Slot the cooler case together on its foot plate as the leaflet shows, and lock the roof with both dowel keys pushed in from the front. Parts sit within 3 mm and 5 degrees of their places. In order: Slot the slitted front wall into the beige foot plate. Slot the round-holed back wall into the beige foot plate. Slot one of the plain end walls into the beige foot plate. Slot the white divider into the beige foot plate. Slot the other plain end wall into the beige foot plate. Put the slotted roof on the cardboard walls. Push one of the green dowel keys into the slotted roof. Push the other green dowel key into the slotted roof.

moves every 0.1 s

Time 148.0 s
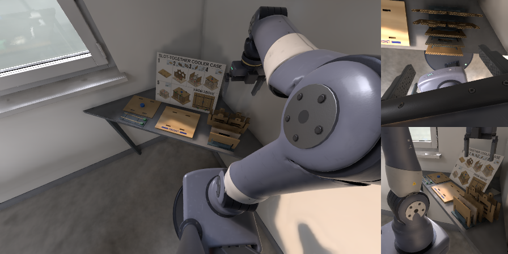C557 R549593350500600501600500506110e539522267

hold
B499502498
B497506491
B495512482
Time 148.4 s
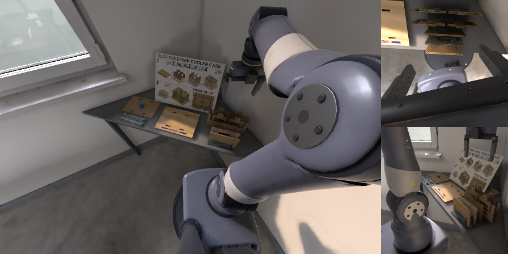C557 R549593350500600501600500506110e539522267

B492518474
B490524465
B488530457
B486535450
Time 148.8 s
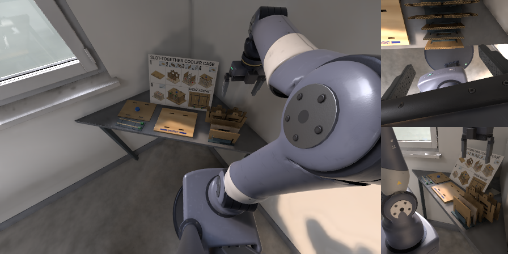C557 R549593350500600501600500506110e540522268

B484539444
B483545436
B482549431
R499500500 B481552426
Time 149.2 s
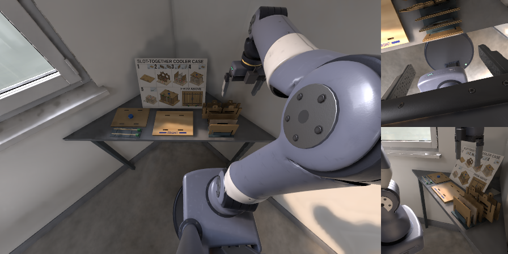C557 R549593350500600501600500506110e539522267

B480554423
B479556420
B479555421
B479557418
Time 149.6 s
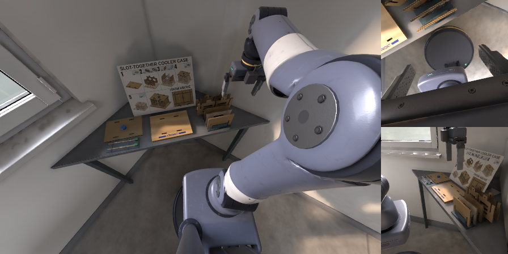C557 R549593350500600501600500506110e541522269

B480556421
B480555422
B479555422
B481551428
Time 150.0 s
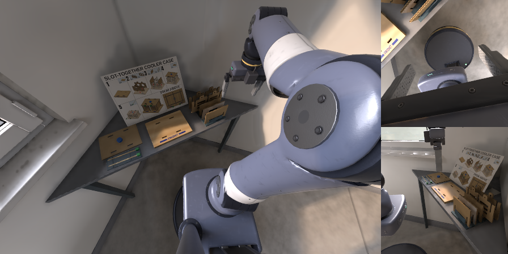C557 R549593350500600501600500506110e541522269

B482549430
B483544435
B484540441
B486535449
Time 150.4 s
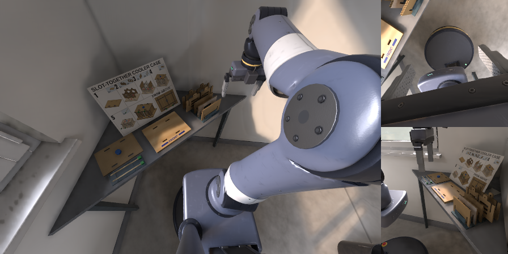C557 R549593350500600501600500506110e541522268

B487531456
B489526463
B492519473
B494513480
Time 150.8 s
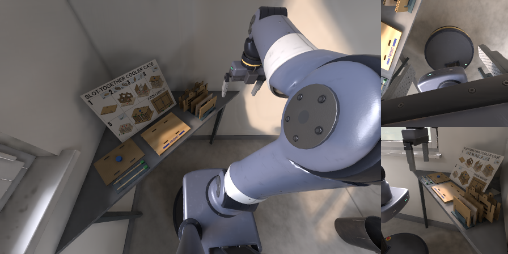C557 R549593350500600501600500506110e540522267

B497507489
hold
hold
hold
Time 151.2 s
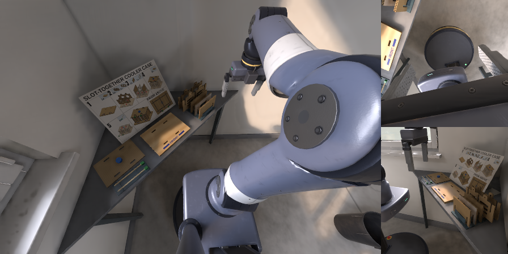C557 R549593350500600501600500506110e539522267

hold
R492504511500505500460
R484510523500510500460
R478514532500513500460
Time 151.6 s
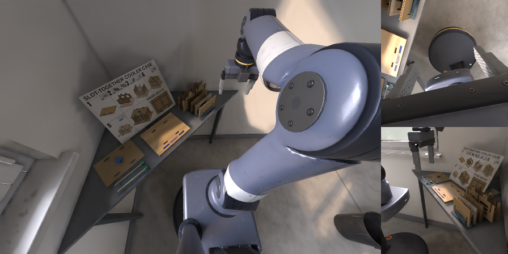C557 R544596357500600501600500496092e539523272

R474516537500515500460
R472518539500516500460
R471518540500517500460
R471517541500518500460
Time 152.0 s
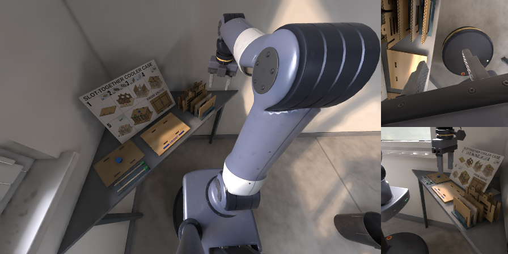C557 R533603372501600500597499475061e538526290

R471517540501517500460
R472517539501516501468
R472517540501517501500
R472517540500517500500
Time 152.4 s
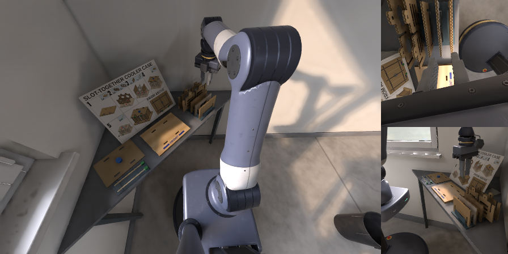C557 R520610390500600500587500451025e533533308

R472517539500517500500
R475517535501515500500
R479516529501512500500
R487514519501506501500
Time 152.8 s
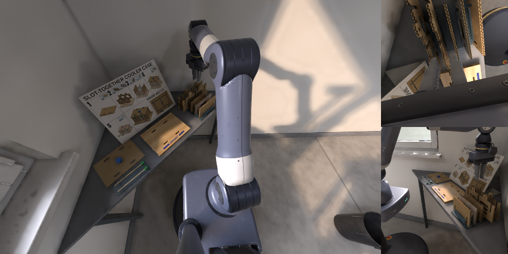C557 R508619406501600499573499432020e527544324

R493512510
R498505504
hold
R501500499
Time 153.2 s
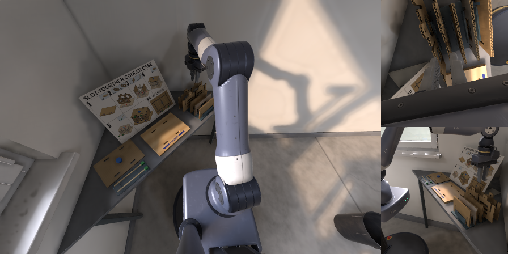C557 R507621408500600500573500432020e525547327

hold
R501501499
R501512498
R502526497
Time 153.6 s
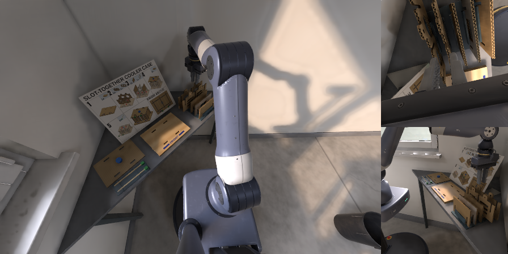C557 R507624408500600500573500432020e525548327

R502535497
R502537497501500500500
R502535498
R502533498
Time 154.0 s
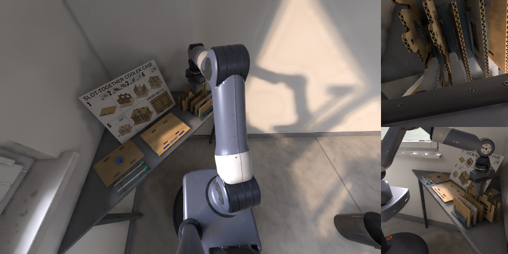C557 R507640407500600500573500432020e525550330

R501526499
R500519499
R500509499
hold
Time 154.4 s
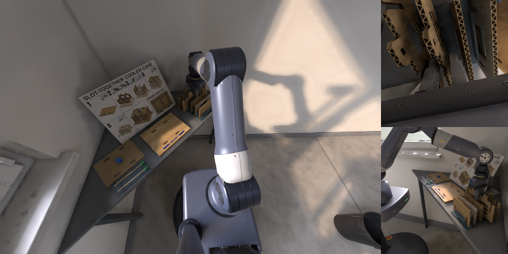C557 R507649407500600500573500432020e524553332

R501499499
hold
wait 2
R501498499
R501498498
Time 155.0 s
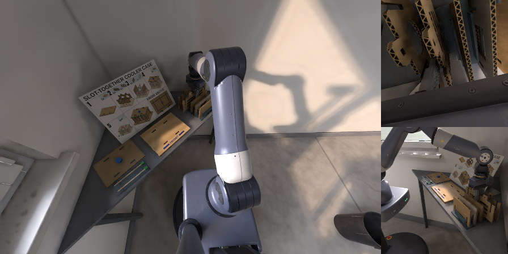C557 R508648407500600501573501432020e525553332

hold
R501499499
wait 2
R501499499500500500480
hold
